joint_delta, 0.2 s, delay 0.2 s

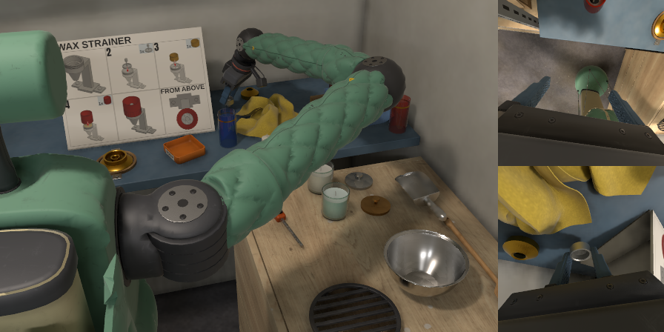R joints 100 53 -107 85 -71 58 -28, 926 -357 47, 25 36 -90, -82 57 0, 37. L joints 131 68 -97 136 123 -100 70, 459 279 300, 0 0 -100, 0 -100 0, 110. Torso joints 602. Base. Camera -597 -292 829, 82 -7 -56, -10 -99 -4

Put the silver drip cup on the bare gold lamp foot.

R561537513560501554541490 L499500499501498501500500 T502 B500500500
